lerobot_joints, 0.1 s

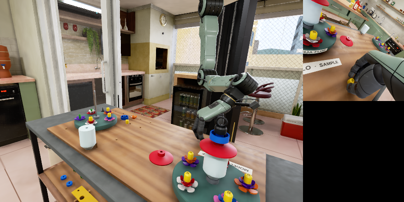R joints -75 4 95 -38 -100 88, 312 372 35, 0 -1 -100, 94 -34 1, 16, tips 20 39 149, 31 75 150, 8 74 150, -13 48 79. Torso joints 816. Base. Camera 725 826 345, -33 -91 -26, -94 33 3
{"j1.pos": -74.6, "j2.pos": 4.3, "j3.pos": 94.7, "j4.pos": -37.8, "j5.pos": -99.9, "j6.pos": 87.8, "grip.pos": 14, "thumb_x.pos": 19.9, "thumb_y.pos": 39.2, "thumb_z.pos": 148.7, "index_x.pos": 30.6, "index_y.pos": 74.5, "index_z.pos": 149.8, "middle_x.pos": 8.0, "middle_y.pos": 73.9, "middle_z.pos": 149.8, "ring_x.pos": -13.4, "ring_y.pos": 48.5, "ring_z.pos": 79.3, "t1.pos": 816.4, "forward.pos": 0.0, "left.pos": 0.0, "turn_left.pos": 0.0}

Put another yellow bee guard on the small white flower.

{"j1.pos": -74.6, "j2.pos": 4.2, "j3.pos": 94.5, "j4.pos": -37.7, "j5.pos": -99.7, "j6.pos": 88.0, "grip.pos": 7, "thumb_x.pos": 19.9, "thumb_y.pos": 43.2, "thumb_z.pos": 148.7, "index_x.pos": 30.7, "index_y.pos": 70.4, "index_z.pos": 149.8, "middle_x.pos": 8.0, "middle_y.pos": 68.9, "middle_z.pos": 149.8, "ring_x.pos": -13.4, "ring_y.pos": 48.5, "ring_z.pos": 79.3, "t1.pos": 816.4, "forward.pos": 0.1, "left.pos": 0.0, "turn_left.pos": 0.0}
